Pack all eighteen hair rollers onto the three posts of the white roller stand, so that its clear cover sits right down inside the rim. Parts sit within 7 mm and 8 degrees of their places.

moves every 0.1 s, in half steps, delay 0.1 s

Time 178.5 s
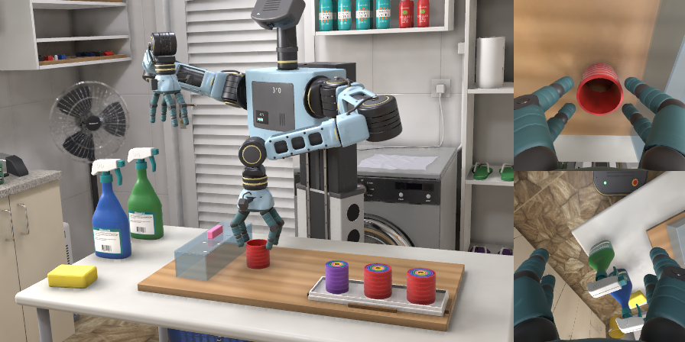C512 R434564730500600500561500421112t519434631i519566631m481566631r481434631e419531802 L497628632500600500407500537056t519535631i519464631m481462631r481537631e571555630

Lt500495500i500505500m500505500r500495500
Lt500495500i500505500m500505500r500495500
L501498502t500495500i500505500m500505500r500495500
L501494502t500499500i500505500m500505500r500495500
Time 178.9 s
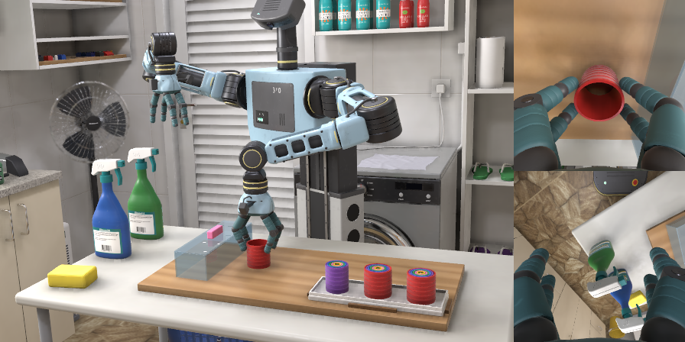C512 R434564730500600500561500421112t519434631i519566631m481566631r481434631e419531802 L497630632500600500407500537044t519529631i519469631m481468631r481531631e571555630

L501480502t500499500i500503499m500504499r500497499
L502460499t500494499i500510498m500510498r500491498e502484499
L508430493t500489497i500515496m500516496r500484496
L519406481t500488497i500517496m500517496r500482496
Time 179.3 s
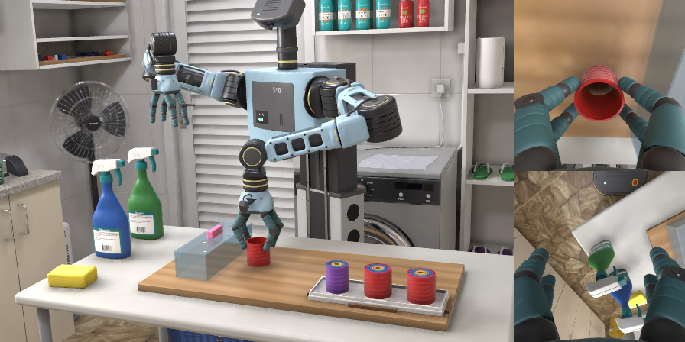C512 R434564730500600500561500421112t519434631i519566631m481566631r481434631e419531802 L497628632500600500407500537042t519529631i519471631m481469631r481530631e572555630

L539398461r500483496
L558402440t500490498
L576422419m500517496
L588442404
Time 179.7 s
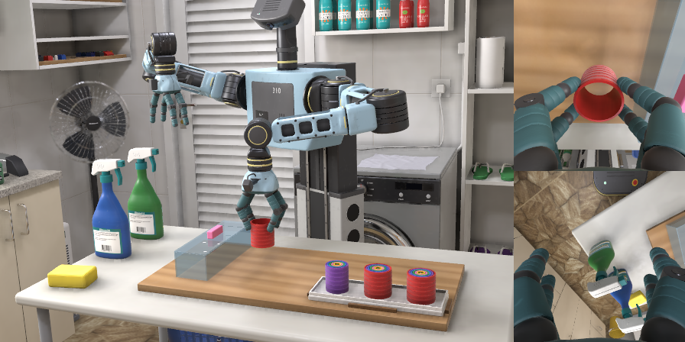C512 R434564730500600500561500421112t519434631i519566631m481566631r481434631e419531802 L501614627499600499407499537039t519527630i519472631m481470631r481528631e578551631

L595464395
L598482392
L600492392
L602498391
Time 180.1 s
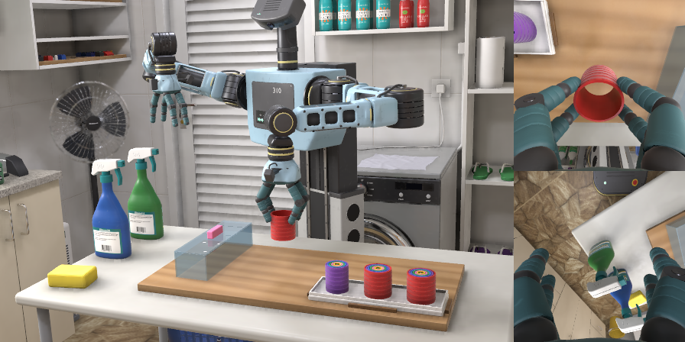C512 R434564730500600500561500421112t519434631i519566631m481566631r481434631e419531802 L514607612499600500407499537039t519527630i519472631m481470631r481528631e587550635

L602500391
L600502392
L593508400
L581514415
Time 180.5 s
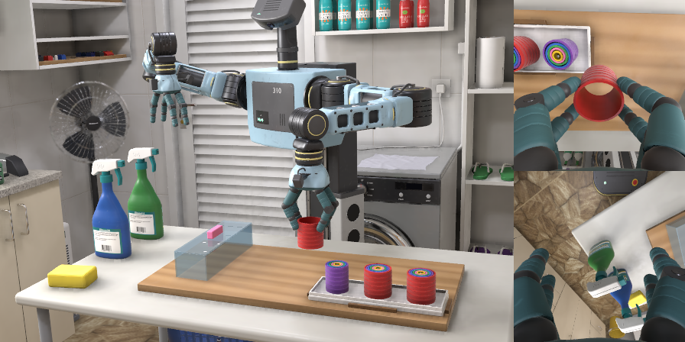C512 R434564730500600500561500421112t519434631i519566631m481566631r481434631e419531802 L528607595499600501407499537039t519527630i519472631m481470631r481528631e592550638

L560518439
L538520462
L521514480
hold
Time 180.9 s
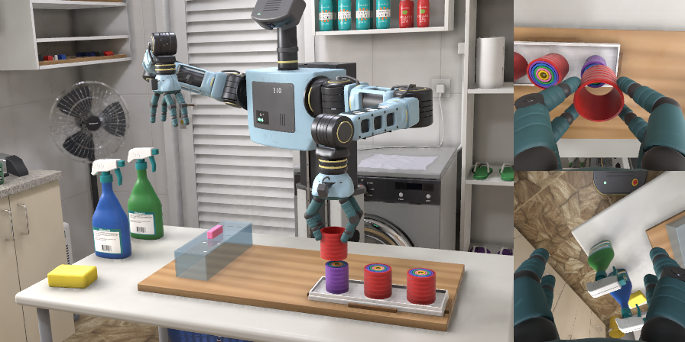C512 R434564730500600500561500421112t519434631i519566631m481566631r481434631e419531802 L539609583499600501407499537039t519527630i519472631m481470631r481528631e592550638

hold
hold
hold
hold
hold
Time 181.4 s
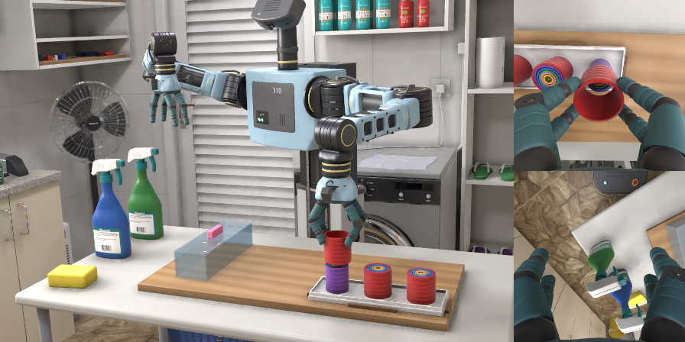C512 R434564730500600500561500421112t519434631i519566631m481566631r481434631e419531802 L540610582500600500407500537039t519527630i519472631m481470631r481528631e592550638

L499498504
L498498505
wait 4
L499504503
L499510503
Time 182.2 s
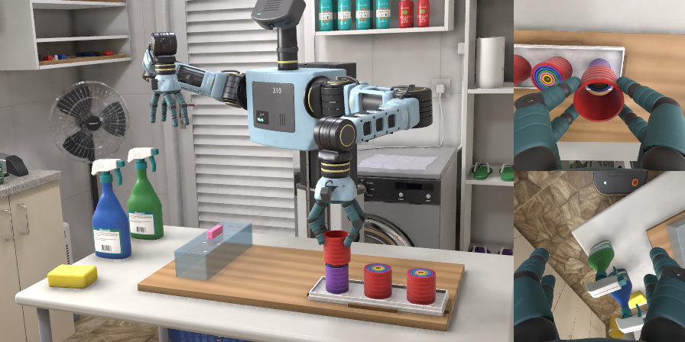C512 R434564730500600500561500421112t519434631i519566631m481566631r481434631e419531802 L539610582500600500407500537039t519527630i519472631m481470631r481528631e592550638

L499518503
L499526504
L501538504
L501550504
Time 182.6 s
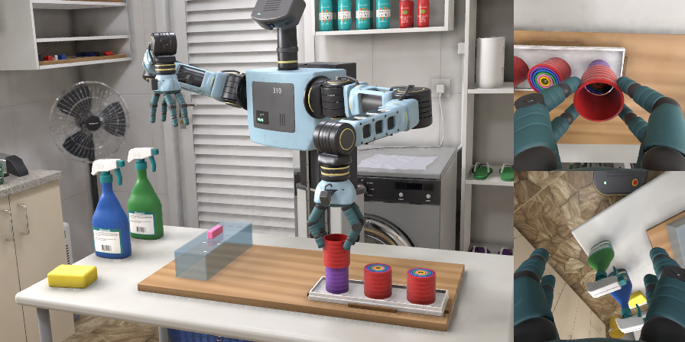C512 R434564730500600500561500421112t519434631i519566631m481566631r481434631e419531802 L539613582500600500407500537039t519527630i519472631m481470631r481528631e592550638

L501560502
L501564502
L501556502
L501542504
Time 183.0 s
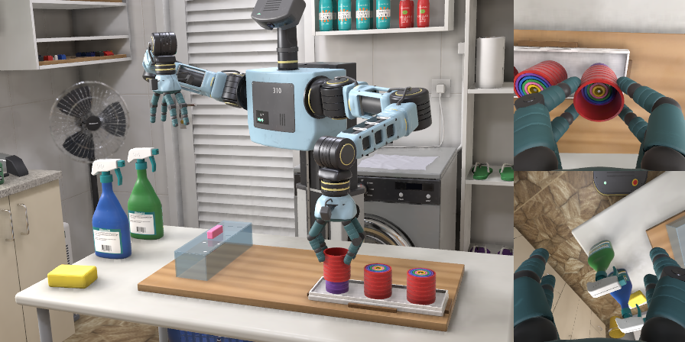C512 R434564730500600500561500421112t519434631i519566631m481566631r481434631e419531802 L539621582500600500407500537039t519527630i519472631m481470631r481528631e591551637

hold
L501510504
hold
hold
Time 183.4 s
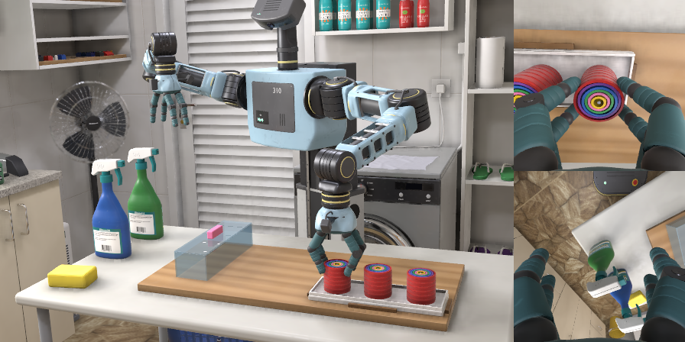C512 R434564730500600500561500421112t519434631i519566631m481566631r481434631e419531802 L539627582500600500407500537039t519527630i519472631m481470631r481528631e590552637

hold
Lt499493498i501513497m501513497r501488497
L499494503t500498499i500504499m500504499r500496499
L501484502t500501500i500499500m500499500r500501500
L501470502t500503500i500497500m500497500r500503500
L501450504t500505500i500495500m500495500r500505500
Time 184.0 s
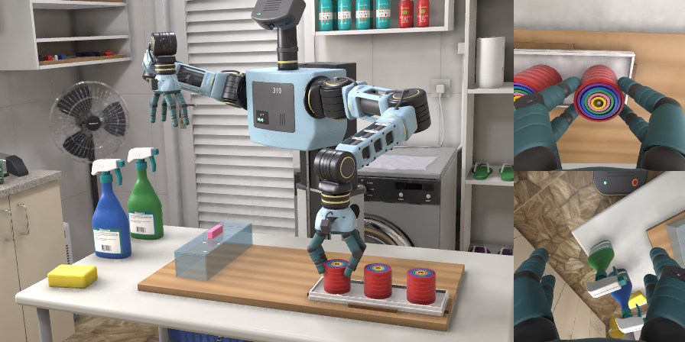C512 R434564730500600500561500421112t519434631i519566631m481566631r481434631e419531802 L539627582500600500407500537041t519528630i519471631m481469631r481530631e590552637

L496436508t500508500i500493500m500493500r500507500
L470432529m500495500
L437440556t500504501i500497500m500498500r500503500
L409456580
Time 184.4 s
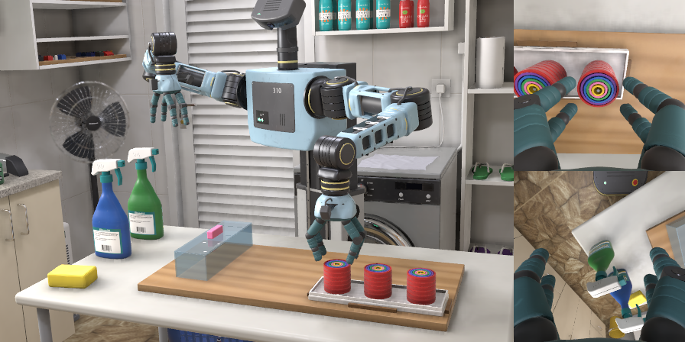C512 R434564730500600500561500421112t519434631i519566631m481566631r481434631e419531802 L538619583499600499407500537054t519535630i519465631m481463631r481535631e591551637

L393472594502502499500m500501500
L386486600
L383494604
L384498605
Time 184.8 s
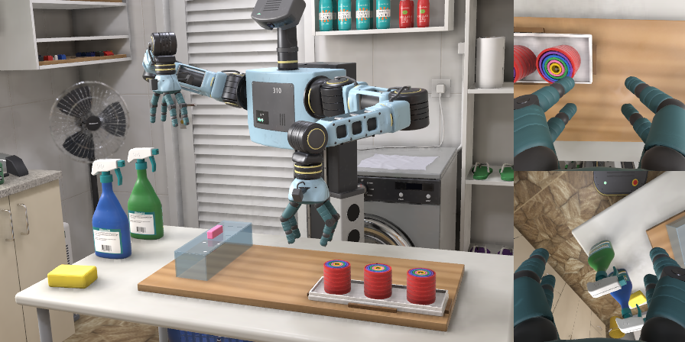C512 R434564730500600500561500421112t519434631i519566631m481566631r481434631e419531802 L524613595500600499407500538057t519537631i519464631m481463631r481536631e589551636

L384498605
L383498604500502500500e428506470
L383498604e416504470
L383498604e404502472
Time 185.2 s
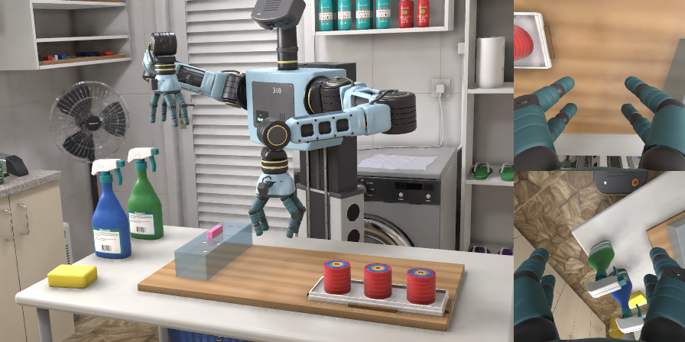C512 R434564730500600500561500421112t519434631i519566631m481566631r481434631e419531802 L506613611500600500408500538057t519537631i519464631m481463631r481536631e580552632

L385498603
L385500603
L387500602
L392504597501502502500
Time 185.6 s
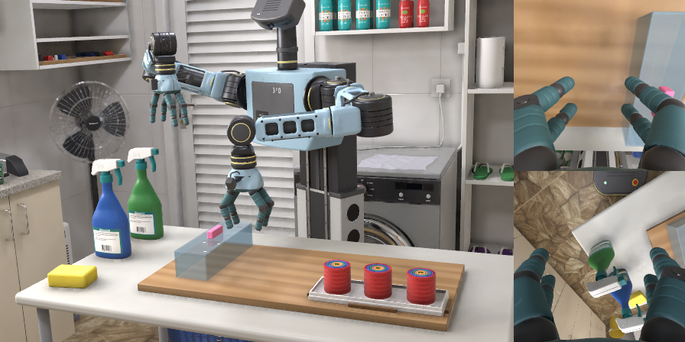C512 R434564730500600500561500421112t519434631i519566631m481566631r481434631e419531802 L489613627501600499408501539057t519537631i519464631m481463631r481536631e565553628

L403508586
L426512568
L449516547
L474512528
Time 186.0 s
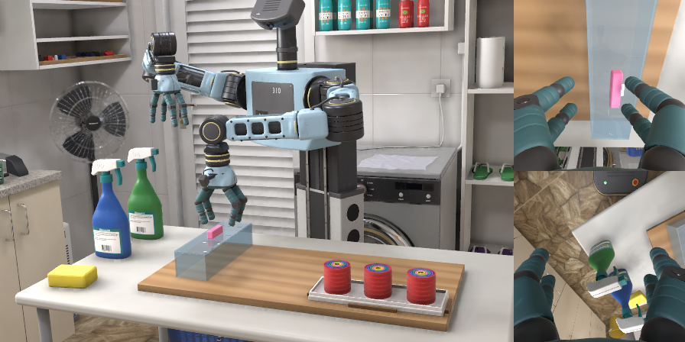C512 R434564730500600500561500421112t519434631i519566631m481566631r481434631e419531802 L474614640501600499408501539057t519537631i519464631m481463631r481536631e549555628

L488508515
hold
hold
hold
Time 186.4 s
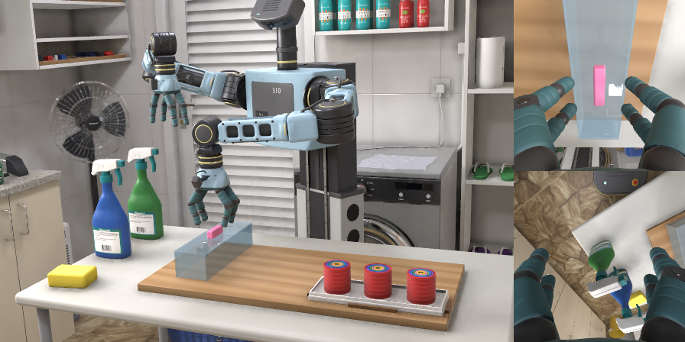C512 R434564730500600500561500421112t519434631i519566631m481566631r481434631e419531802 L470616644500600500408501539057t519537631i519464631m481463631r481536631e545556629

hold
hold
L504500499
hold
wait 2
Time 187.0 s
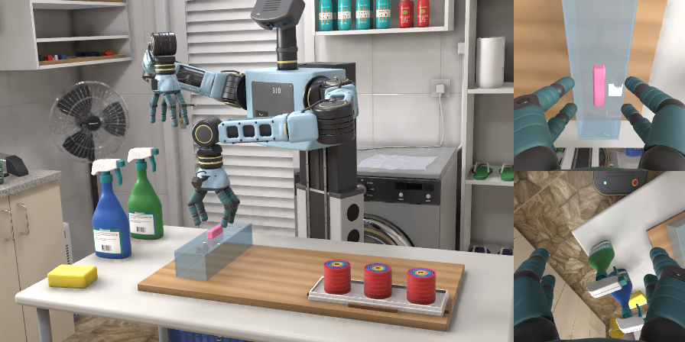C512 R434564730500600500561500421112t519434631i519566631m481566631r481434631e419531802 L470616644500600500408500539057t519537631i519464631m481463631r481536631e545556629

hold
L503502501t499495500i500505500m500505500r500495500
L501506502
L501508502t500495500i500505500m500505500r500495500
L501510502t500495500i500505500m500505500r500495500
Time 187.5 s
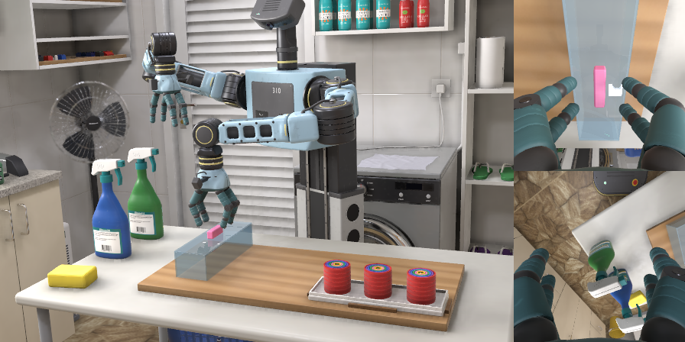C512 R434564730500600500561500421112t519434631i519566631m481566631r481434631e419531802 L470617644500600500408500539049t518533631i519467631m481467631r481533631e545556629

L503510501t500495500i500505500m500505500r500495500
L503510501t500495500i500505500m500505500r500495500
L503510501t500494500i500505500m500505500r500495500
L503512501t500494500i500505500m500505500r500495500
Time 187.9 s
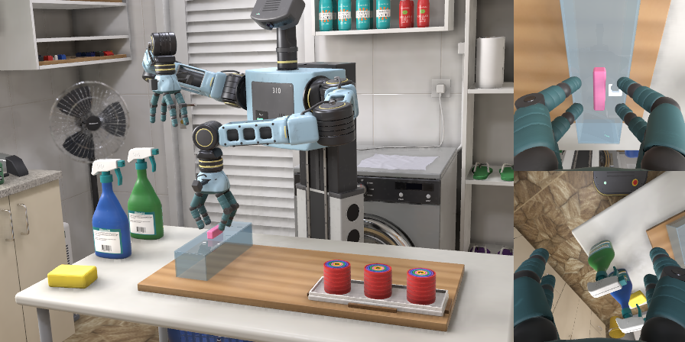C512 R434564730500600500561500421112t519434631i519566631m481566631r481434631e419531802 L470618644500600500408500539038t519527631i519472631m481472631r481528631e545557629

L501512502t500494500i500505500m500505500r500495500
L501512502t500494500i500505500m500505500r500495500
L501510502t500494500i500505500m500505500r500495500
L503512501t500494500i500505500m500505500r500495500
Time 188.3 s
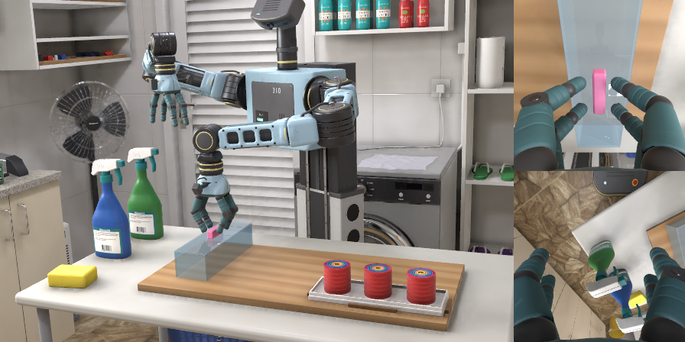C512 R434564730500600500561500421112t519434631i519566631m481566631r481434631e419531802 L470620644500600500408500539025t519519631i519478631m481478631r481522631e545557629

L503512501t500494500i500505500m500505500r500495500
L503512501t500494500i500505500m500505500r500495500
L502510499t500496500i500505500m500505500r500495500
Lt500500499i500505500m500505500r500495500
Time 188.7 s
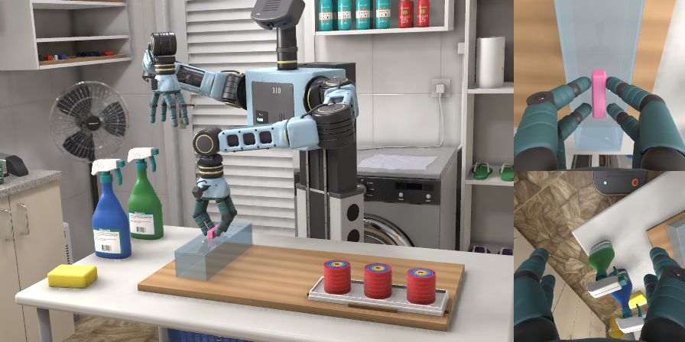C512 R434564730500600500561500421112t519434631i519566631m481566631r481434631e419531802 L470622644500600500408500539014t519513632i519483631m481483631r481517631e545558629

Li500501500m500501500r500495500
Li500499500r500498500
Lt500490496i500512495m500512495r500489495
L503500501t500482493i500524489m500523489r500478489
Lt500477489i500531482m500531482r500470482
